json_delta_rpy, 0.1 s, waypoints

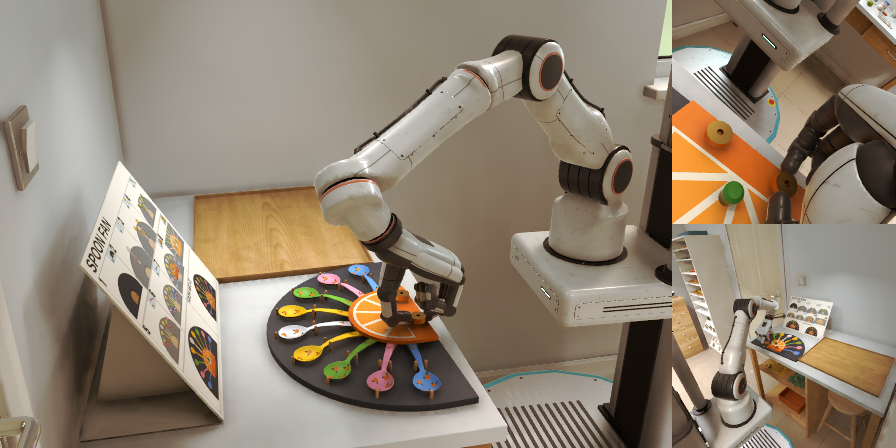R 493 300 29, 1 0 -100, -97 -23 -1, 9, tips 25 43 154, 25 86 157, 9 62 94, -14 58 84, -31 58 76. Base. Camera 732 1252 627, -10 -91 -39, -99 12 -2

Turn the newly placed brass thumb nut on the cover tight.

{"arm": {"position": {"x": -0.5, "y": -3.4, "z": 0.5}, "rotation": {"roll": -0.5, "pitch": 0.3, "yaw": 37.2}, "grip": 0.10, "thumb": {"thumb_x": 0.0, "thumb_y": -2.4, "thumb_z": -1.0}, "index": {"index_x": 0.0, "index_y": 1.9, "index_z": -1.0}, "middle": {"middle_x": 0.0, "middle_y": 0.1, "middle_z": 0.1}, "ring": {"ring_x": -0.1, "ring_y": 0.2, "ring_z": 0.1}, "little": {"little_x": 0.3, "little_y": 0.0, "little_z": 0.2}}, "base": {"forward": 0.3, "left": -0.4, "turn_left": 0.0}}
